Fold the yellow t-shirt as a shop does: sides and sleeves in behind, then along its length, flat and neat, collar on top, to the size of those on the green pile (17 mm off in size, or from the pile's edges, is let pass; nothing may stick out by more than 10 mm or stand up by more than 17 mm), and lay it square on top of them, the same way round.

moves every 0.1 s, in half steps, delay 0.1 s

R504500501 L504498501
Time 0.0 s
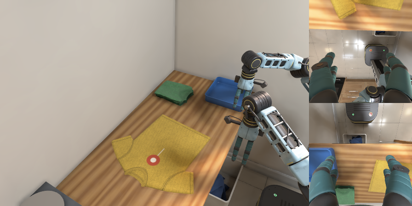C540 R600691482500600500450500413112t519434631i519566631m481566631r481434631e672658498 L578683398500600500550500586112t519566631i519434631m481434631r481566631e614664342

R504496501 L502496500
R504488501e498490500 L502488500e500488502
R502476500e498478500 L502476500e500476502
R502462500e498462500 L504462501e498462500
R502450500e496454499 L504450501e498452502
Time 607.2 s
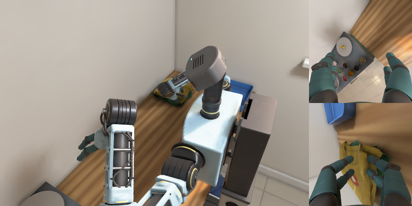C540 R526730546539565565466576444030t518477631i519523631m481523631r481477631e573668532 L454648366461591516592536517112t519566631i519434631m481434631r481567631e479649300

hold
R504500503
R503500505
R505500505
R505500505m500501501
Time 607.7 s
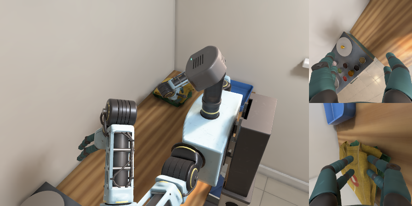C540 R527730546539565565466576444030t518477631i519523631m481523631r481477631e574668532 L454648366461591516592536517112t519566631i519434631m481434631r481567631e479649300

R505500505
R505500505i500500499
R505500505
R505500505
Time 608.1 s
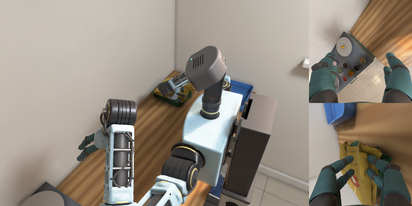C540 R527730547539566565466576444029t518477631i519523631m481523631r481477631e575668531 L454648366461591516592536517112t519566631i519434631m481434631r481567631e479649300

R505500505i500501500
R505500505
R505500505
R503500505
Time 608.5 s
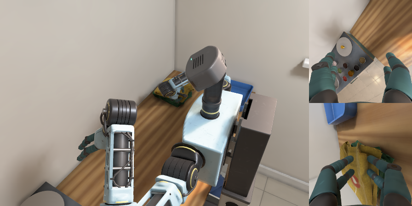C540 R528730548539566565466576444029t518477631i519523630m481523631r481477631e576668531 L454648366461591516592536517112t519566631i519434631m481434631r481567631e479649300

R503500505i500501501
hold
Ri500501501
hold
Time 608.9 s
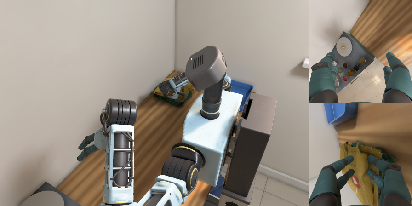C540 R528730548539565565466576444030t518477631i519523631m481523631r481477631e576668531 L454648366461591516592536517112t519566631i519434631m481434631r481567631e479649300

hold
Rm500500499
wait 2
Rm500501500
hold
Ri500501500
hold
R502500498502500500500
R502500498504500499500m500501501
R500500498507498497500
R500500498507498495500
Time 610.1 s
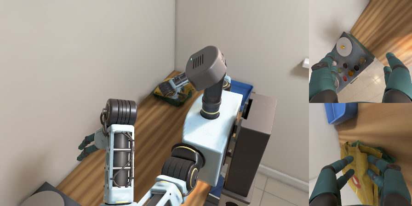C540 R528730548539564566466576445030t518477631i519523631m481523631r481477631e576668531 L454648366461591516592536517112t519566631i519434631m481434631r481567631e479649300

R500500498507500495500
R500502498507500497500
R502502498507500497500
R502500498505500497500
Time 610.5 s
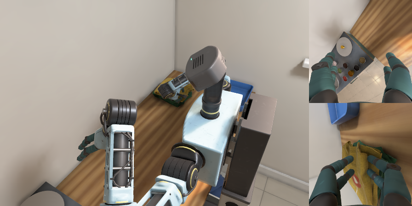C540 R528730548540561568469579448030t518477631i519523631m481523631r481477631e574668532 L454648366461591516592536517112t519566631i519434631m481434631r481567631e479649300

R502502500
hold
hold
R502502500
hold
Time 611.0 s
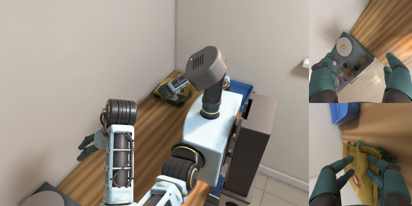C540 R528730548541559569470581449029t518477631i519522631m481523631r481477631e572669532 L454648366461591516592536517112t519566631i519434631m481434631r481567631e479649300

R502504500
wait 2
R504504503i500503501
hold
R504504503m500503500
Ri500504501
R504506503m500504501
Ri500505501
hold
R502500500i500506501m500505501
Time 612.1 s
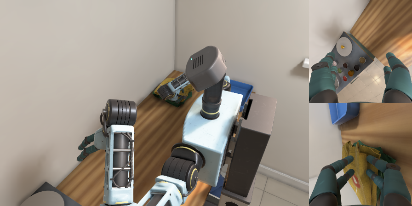C540 R528731548541559569470580449028t518477631i519521630m481521630r481477631e572669532 L454649366461591516592536517112t519566631i519434631m481434631r481567631e479649300

Rm500506501
Ri500507502
hold
Rm500506502
hold
Ri500507501
Rm500506501
R502504502
R502506502i500507501
hold
Rm500507501
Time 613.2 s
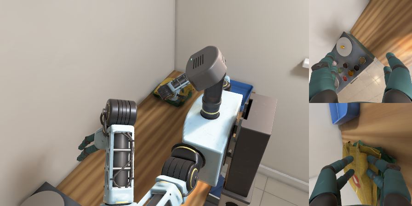C540 R528730548541559569470581449029t518477631i519522631m481522631r481477631e572669532 L454649366461591516592536517112t519566631i519434631m481434631r481567631e479649300

Ri500508501
hold
Ri500509502
hold
Rm500508502
hold
Ri500510502m500509502
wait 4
Ri500510502m500509501
hold
Ri500511502
Rm500510501
hold
hold
R502502500
R502500500i500511501
R502498500
R502496500m500509502
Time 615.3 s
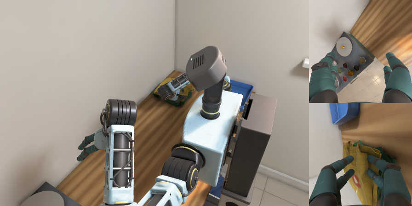C540 R528730548541559569470581449030t518477631i519524631m481524631r481477631e572669532 L454649366461591516592536517112t519566631i519434631m481434631r481567631e479649300

R502494500
R500494498m500507502
R501494496i500507501
R499494494i500505501m500504501
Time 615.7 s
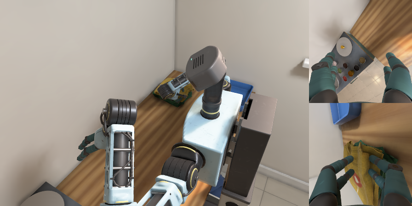C540 R528729548541559569470581449034t518477631i519528631m481527632r481477631e573668532 L454648366461591516592536517112t519566631i519434631m481434631r481567631e479649300

R499494494i500503501m500502500
R497494493498500502500i500502501m500501500
R496494491495500503500i500499500m500499499
R494492487491498506500i500498500m500497499
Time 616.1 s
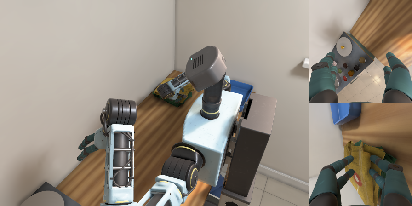C540 R527728547541560569469580449036t518477631i519530632m481529632r481477631e572668532 L454648366461591516592536517112t519566631i519434631m481434631r481567631e479649300

R493492484489498506500i500496499m500495499
R493492482489498506500i500495499
R493494482489498506500i500495499
R495494485488500508500
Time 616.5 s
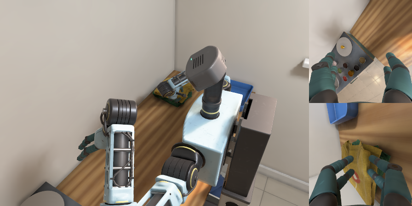C540 R526727544538565566467576443033t518477631i519526632m481525631r481477631e574668532 L454648366461591516592537517112t519566631i519434631m481434631r481567631e479649300

R496494491486500510500
R499494496482498511500
R500496498480498511500
R500496498479498513500t500497500i500502500m500502500r500497500
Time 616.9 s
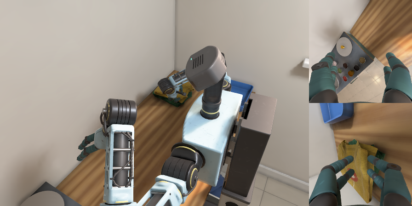C540 R525726543534573559464568437030t518477631i519524631m481524631r481477631e576667531 L454648366461591516592536517112t519566631i519434631m481434631r481567631e479649300

R500496500479498513500
R500496500479498513500
R502496502480498511500
R502496502480498511500i500501500
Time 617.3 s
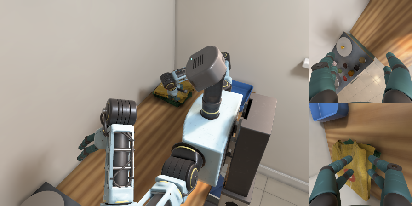C540 R524726542528582550460557429035t518474631i519525631m481526631r481474631e582666530 L454648366461591516592536517112t519566631i519434631m481434631r481567631e479649300

R502498502480498511500
R500498500482498511500
R500498500484498511500
R500498500486498510500
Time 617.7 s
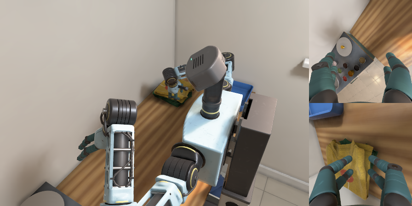C540 R524726543522589541458546422036t518474631i519526631m481526631r481474631e587666529 L454648366461591516592536517112t519566631i519434631m481434631r481567631e479649300

R500498500491498506500
R502498500
hold
hold
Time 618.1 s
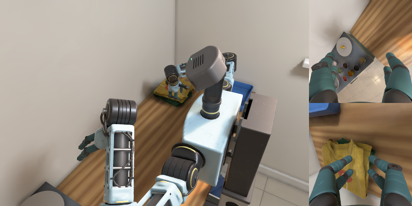C540 R524726543519591536457541419036t518474631i519526631m481526631r481474631e589666528 L454648366461591516592537517112t519566631i519434631m481434631r481567631e479649300

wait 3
R500500498505500497500t500501500i500499500m500499500r500501500
R500500498509502496500
R501500496514502492500
R501500496516502491500i500499500
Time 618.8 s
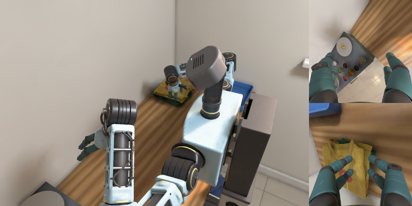C540 R524726543520590538457543420035t518475631i519526631m481525631r481475631e588666528 L454648366461591516592537517112t519566631i519434631m481434631r481567631e479649300

R501500496518502489500
R501500496518502489500
R502500498521502487500
R500500498523502488500
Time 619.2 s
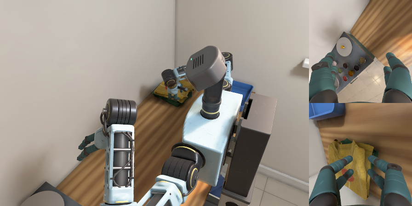C540 R524726542526585546459553426034t518475631i519525631m481525631r481475631e584666529 L454648366461591516592537517112t519566631i519434631m481434631r481567631e479649300

R500502498523502488500
R501502496523504488500
R502502498520502489500
R500502498518502491500
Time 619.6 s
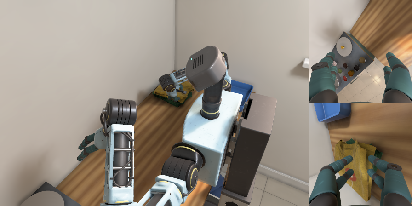C540 R524726543532576556463565434033t518475631i519525631m481525631r481475631e578667531 L454648366461591516592537517112t519566631i519434631m481434631r481567631e479649300

R502504498514500492500
R502506500511500494500
R504508501509500496500
R504510503507500495500
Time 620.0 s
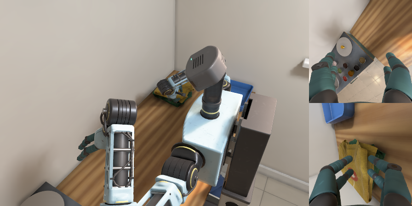C540 R524727543536569563466573440033t518475631i519525631m481525631r481475631e574668532 L454648366461591516592537517112t519566631i519434631m481434631r481567631e479649300

R504510503507500495500e485496503
R504510503
R502510502507500497500
R504508503
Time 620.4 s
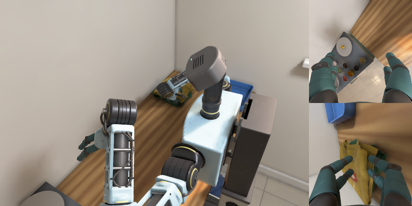C540 R525728543538565566468576443033t518475631i519525631m481525631r481475631e572668532 L454649366461591516592536517112t519566631i519434631m481434631r481567631e479649300

R504506503
R504504503
R504502503
R504502503
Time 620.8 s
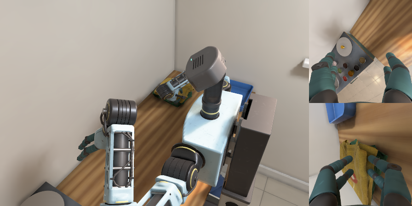C540 R525730544539563567468577445033t518475631i519524631m481525631r481475631e571668532 L454648366461591516592537517112t519566631i519434631m481434631r481567631e479649300

R505500505
R505500505
R505500507
R505500507m500500499
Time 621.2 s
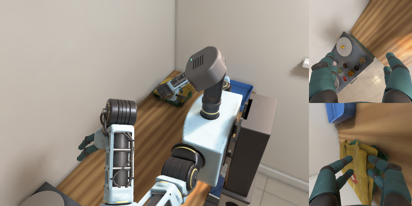C540 R525730545539564567468577445033t518475631i519524631m481525631r481475631e572668532 L454648366461591516592536517112t519566631i519434631m481434631r481567631e479649300

R507500507
hold
R505500505
R505500505
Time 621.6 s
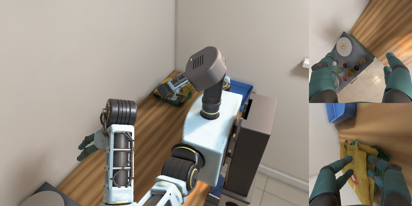C540 R526730546539564567468577445033t518475631i519524631m481524631r481475631e573668532 L454648366461591516592536517112t519566631i519434631m481434631r481567631e479649300

R505500507
R505500507m500500501
R505500507
R505500505
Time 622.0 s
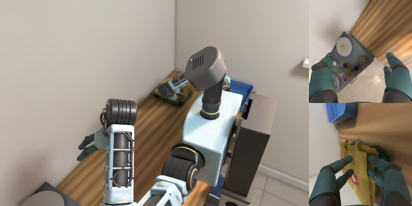C540 R526730547539564567468577445033t518475631i519524631m481524631r481475631e573668532 L454648366461591516592536517112t519566631i519434631m481434631r481567631e479649300

R507500505
R507500505i500501499
R507500507
hold
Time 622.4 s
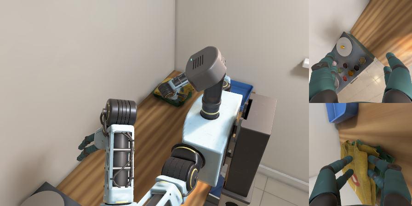C540 R527730548539564567468577445033t518475631i519524631m481524631r481475631e575668531 L454648366461591516592536517112t519566631i519434631m481434631r481567631e479649300

R503500505i500501500
hold
Rm500501500
Ri500500501
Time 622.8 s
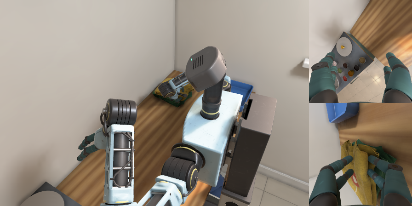C540 R528730548539564567468577445033t518475631i519525631m481524631r481475631e575668531 L454648366461591516592536517112t519566631i519434631m481434631r481567631e479649300

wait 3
R502500500502500498500i500501501
R502500500505500497500
R502500500507500497500
R504500501507500497500
R504500501507500497500i500501500
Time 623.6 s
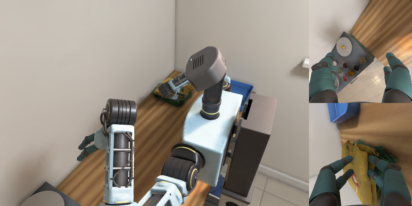C540 R527730549539562568469579446033t518475631i519524632m481524631r481475631e574668531 L454648366461591516592536517112t519566631i519434631m481434631r481567631e479649300

R504502501507500497500
hold
R502502500m500501500
R502502500
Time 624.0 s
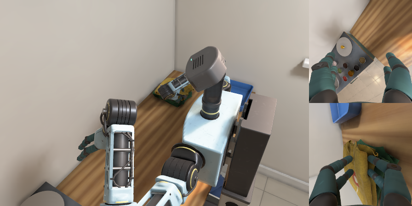C540 R528730549540559570471581449033t518475631i519524631m481524631r481475631e573669532 L454648366461591516592536517112t519566631i519434631m481434631r481567631e479649300

R502504500i500502500
hold
R502504500
R502504502i500503500
R502506502
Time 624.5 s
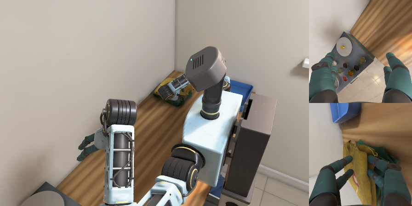C540 R528730549540558570471581449032t518475631i519523631m481523631r481475631e573669532 L454648366461591516592536517112t519566631i519434631m481434631r481567631e479649300

Ri500504501m500503501
Ri500505501
Rm500504501
R504504503i500506502m500505501
Ri500507502
hold
Ri500508502m500506502
hold
Rm500507502
Ri500509502
hold
Ri500510502m500508502
Rm500508501
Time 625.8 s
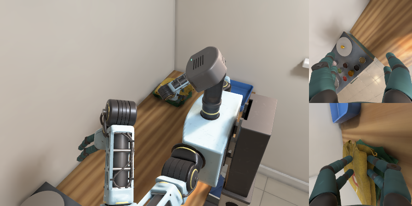C540 R528730549540558570471581449032t518475631i519523631m481523631r481475631e573669532 L454649366461591516592536517112t519566631i519434631m481434631r481567631e479649300

hold
Ri500510502m500508501
Ri500511501
hold
Rm500509502
Ri500511502
Ri500512502
hold
Rm500509501
Ri500512502
hold
Ri500513502m500510501
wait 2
R502502502m500510502
R502498500i500513502
R502496500i500513502
R502496500
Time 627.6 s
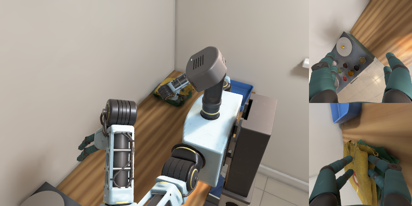C540 R528730549540558570471581450034t518475631i519525631m481526631r481475631e573669532 L454649366461591516592536517112t519566631i519434631m481434631r481567631e479649300

R502494500m500507501
R500494498
R500494498i500508500m500504500
R500494498i500506500
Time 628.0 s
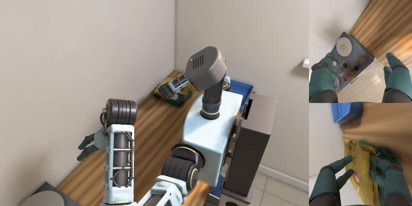C540 R528729549540558570471581449038t518475631i519530632m481530632r481475631e573669532 L454648366461591516592536517112t519566631i519434631m481434631r481567631e479649300

R501492496i500504500m500501500
R499492496i500502500m500497500
R499492494496500501500i500499500m500494499
R497490491491500504500i500494499m500494499
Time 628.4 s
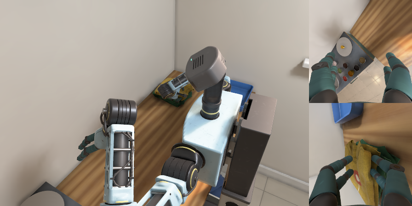C540 R527728548540559570471581449042t518475631i519533632m481530632r481475631e573668532 L454648366461591516592536517112t519566631i519434631m481434631r481567631e479649300

R496490489489500506500i500492499
R495490485488500508500
R493492484489498506500
R493492484486498508500
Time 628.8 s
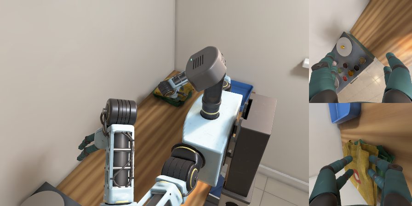C540 R526726546538564566468577444035t518475631i519526631m481525631r481475631e575668531 L454648366461591516592537517112t519566631i519434631m481434631r481567631e479649300

R494494487486498508500
R496494491484498507500
R499496494482498509500
R498498498480498511500
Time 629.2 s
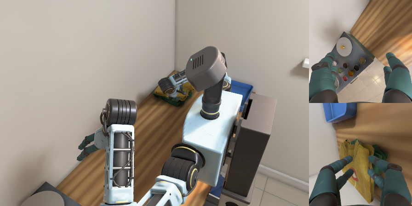C540 R525725544534571561466570438034t518475631i519525631m481525631r481475631e577667531 L454648366461591516592536517112t519566631i519434631m481434631r481567631e479649300

R500498498477498512500
R500498498477496512500t500497500i500503500m500503500r500497500
R500498500477496512500
R502498500480496511500
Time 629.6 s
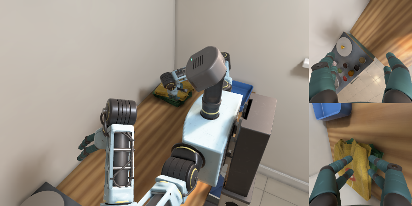C540 R525725544528581552463559429036t518474631i519526631m481526631r481474631e582666530 L454648366461591516592536517112t519566631i519434631m481434631r481567631e479649300

R502498500480498511500
R502498500480498511500
R500498500482498511500
R500498500482498511500
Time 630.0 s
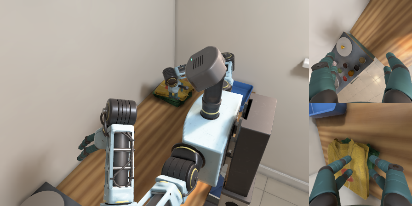C540 R525725544523588542460548421040t518472631i519528631m481528631r481472631e587666529 L454648366461591516592536517112t519566631i519434631m481434631r481567631e479649300

R500498500484498509500
R502498500486498508500
R502498500
hold
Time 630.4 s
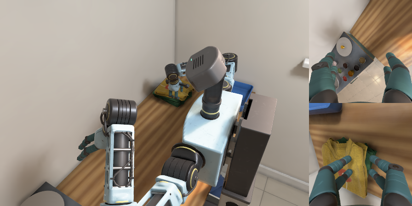C540 R524725544517592534459538417040t518472631i519528631m481528631r481472631e590666527 L454648366461591516592536517112t519566631i519434631m481434631r481567631e479649300

hold
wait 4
R504502503t500499500r500499500
R505504505498500502500
R506508509495498503500
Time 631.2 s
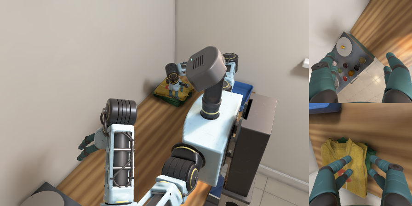C540 R524725544517593533459537417040t518472631i519528631m481528631r481472631e591666527 L454648366461591516592537517112t519566631i519434631m481434631r481567631e479649300

R506508509493498503500
R508510512493500505500
R508510512491500504500
R506510509491500504500
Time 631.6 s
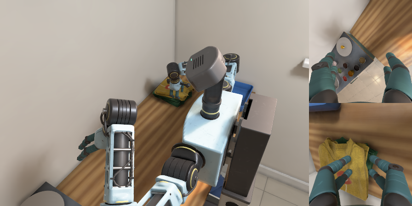C540 R525727546515594530459533415040t518471631i519528631m481528631r481471631e593666526 L454648366461591516592537517112t519566631i519434631m481434631r481567631e479649300

R505510507491500504500
R505510505
R504512503
R504512501
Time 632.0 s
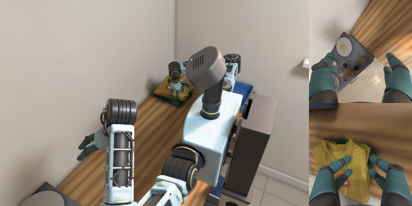C540 R526729547513596525458528414040t518471631i519528631m481528631r481471631e594667526 L454648366461591516592537517112t519566631i519434631m481434631r481567631e479649300

R502512500
R502510500
R502510500
R502508498
